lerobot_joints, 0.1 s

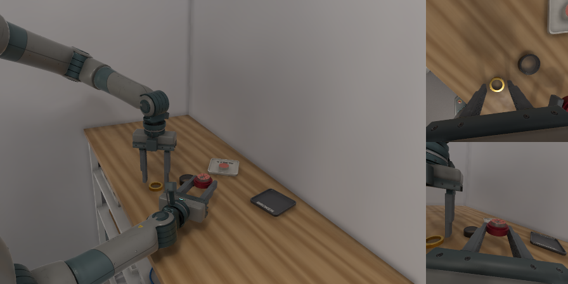R joints 5 -8 -20 83 -102 22 -84, 646 128 885, 74 67 -4, 67 -74 0, 56. L joints 58 47 -83 107 64 -81 -60, 531 254 853, 0 0 -100, 86 -51 0, 60. Torso joints 830. Base. Camera 255 -688 1433, 41 81 -41, 90 -43 5
{"right_j1.pos": 5.2, "right_j2.pos": -7.9, "right_j3.pos": -20.1, "right_j4.pos": 82.9, "right_j5.pos": -101.9, "right_j6.pos": 21.6, "right_j7.pos": -84.0, "right_grip.pos": 44, "left_j1.pos": 58.4, "left_j2.pos": 46.6, "left_j3.pos": -83.2, "left_j4.pos": 107.0, "left_j5.pos": 64.4, "left_j6.pos": -80.6, "left_j7.pos": -59.6, "left_grip.pos": 47, "t1.pos": 829.7, "forward.pos": 0.0, "left.pos": 0.0, "turn_left.pos": 0.0}

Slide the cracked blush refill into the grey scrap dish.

{"right_j1.pos": 5.1, "right_j2.pos": -7.9, "right_j3.pos": -20.1, "right_j4.pos": 82.9, "right_j5.pos": -101.9, "right_j6.pos": 21.6, "right_j7.pos": -84.0, "right_grip.pos": 36, "left_j1.pos": 62.3, "left_j2.pos": 47.4, "left_j3.pos": -81.4, "left_j4.pos": 111.0, "left_j5.pos": 67.9, "left_j6.pos": -85.5, "left_j7.pos": -58.2, "left_grip.pos": 47, "t1.pos": 829.7, "forward.pos": -0.1, "left.pos": 0.0, "turn_left.pos": 0.0}
